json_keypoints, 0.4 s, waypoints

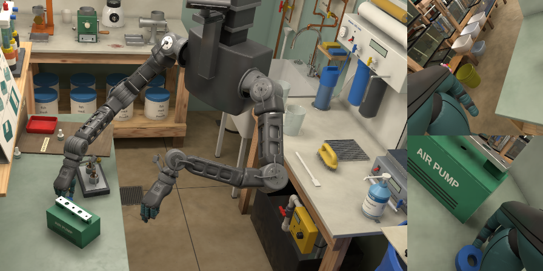R 618 -213 20, -1 0 -100, 92 40 -1, 24, tips 15 20 124, 15 72 125, 6 45 63, -10 43 56. L 553 202 188, 1 1 -100, -98 -18 -1, 16, tips 15 -25 124, 15 -69 126, 7 -43 74, -10 -40 66. Base. Camera 1422 1078 1342, -66 -52 -54, -68 73 12
{"right": {"points": [619.4, -213.0, 139.8, 598.0, -221.8, 20.0, 638.2, -204.4, 19.5], "thumb": [15.1, 20.1, 124.4], "index": [15.4, 72.5, 125.2], "middle": [6.3, 45.2, 63.0], "ring": [-9.9, 43.2, 56.1]}, "left": {"points": [552.6, 201.1, 308.0, 535.8, 198.7, 187.8, 570.8, 205.1, 188.1], "thumb": [14.6, -25.3, 124.3], "index": [15.0, -68.6, 125.6], "middle": [6.6, -43.2, 73.9], "ring": [-9.7, -40.1, 66.0]}, "base": [0.0, 0.0, 0.000]}

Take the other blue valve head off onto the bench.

{"right": {"points": [619.4, -213.8, 133.8, 605.0, -220.0, 13.9, 632.4, -208.2, 13.7], "thumb": [15.1, 21.1, 124.3], "index": [15.4, 71.6, 125.1], "middle": [6.3, 44.4, 63.8], "ring": [-9.8, 42.5, 55.8]}, "left": {"points": [552.6, 201.0, 307.9, 536.0, 198.5, 187.8, 570.8, 204.8, 188.1], "thumb": [14.6, -25.4, 124.3], "index": [14.9, -68.9, 125.6], "middle": [5.7, -43.0, 74.0], "ring": [-9.8, -40.1, 66.1]}, "base": [0.0, -0.1, 0.000]}
